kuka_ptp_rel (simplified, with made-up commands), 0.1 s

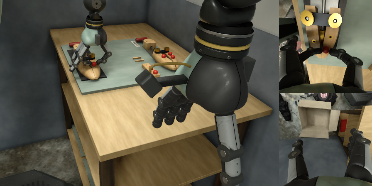R joints 6 120 -20 107 -68 25 15, 375 -569 219, 0 0 -100, 0 100 0, 126, tips 0 -75 145, 23 74 147, 0 74 147, -23 74 147. L joints 96 20 -112 119 -70 -2 6, 394 74 52, -5 1 -100, 100 -1 -5, 16, tips 0 19 129, 23 -79 145, 0 -15 131, -23 -87 141. Torso joints 745. Base. Camera 181 -767 467, 38 76 -53, 91 -41 6

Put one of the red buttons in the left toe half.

L: PTP_REL {A1 0.32, A2 0.16, A3 0.23, A4 0.11, A5 -0.19, A6 0.39, A7 -0.02}
L: GRIP(27.8)
L: SET_thumb({thumb_x 0.0, thumb_y 3.3, thumb_z 0.0})
L: SET_index({index_x 0.0, index_y -8.5, index_z -4.1})
L: SET_middle({middle_x 0.0, middle_y -4.2, middle_z 0.0})
L: SET_ring({ring_x 0.0, ring_y -5.5, ring_z -2.6})
